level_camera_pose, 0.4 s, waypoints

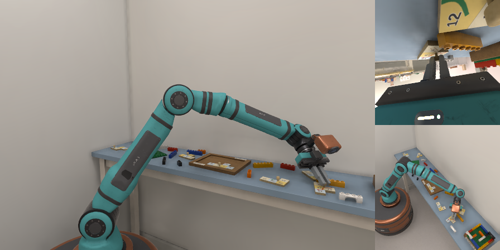R 512 342 816, 13 63 -77, 99 1 17, 10. Camera 373, 0 15 99, 100 0 0
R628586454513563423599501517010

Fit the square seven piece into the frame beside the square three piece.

R628582454513563423599501517001
